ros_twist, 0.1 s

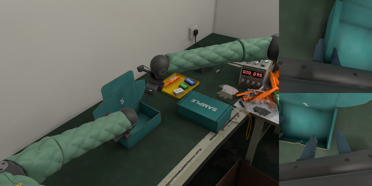R 818 -199 906, 34 10 -93, 46 -88 7, 44. L 827 5 771, 47 4 -88, 9 -100 0, 9. Base. Camera 158 338 1557, 65 -48 -59, -65 -76 -10

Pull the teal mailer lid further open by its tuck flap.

right_twist: {linear: {x: 0.028, y: 0.035, z: 0.158}, angular: {x: -0.31, y: 0.35, z: 1.07}}
right_gripper: {position: 0.044}
left_twist: {linear: {x: 0.000, y: 0.000, z: 0.000}, angular: {x: 0.00, y: 0.00, z: 0.00}}
left_gripper: {position: 0.008}
cmd_vel: {linear: {x: 0.000, y: 0.000}, angular: {z: 0.00}}
